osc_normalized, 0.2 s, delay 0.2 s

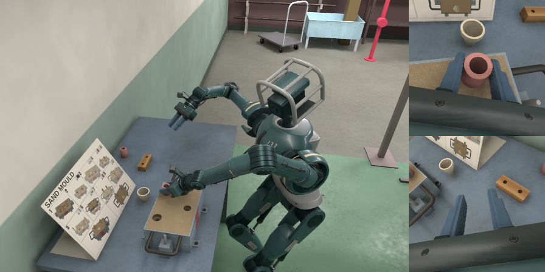R 462 -299 237, 75 33 -57, 40 -91 0, 31. L 567 1 126, 55 -60 -59, -73 -68 1, 34. Base. Camera 707 1007 1067, -25 -79 -56, -96 29 1

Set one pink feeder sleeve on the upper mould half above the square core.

[0.000, 0.000, 0.000, 0.000, 0.000, 0.000, 0.44, 0.000, 0.000, 0.000, 0.000, 0.000, 0.000, 0.57, 0.000, 0.000, 0.000]
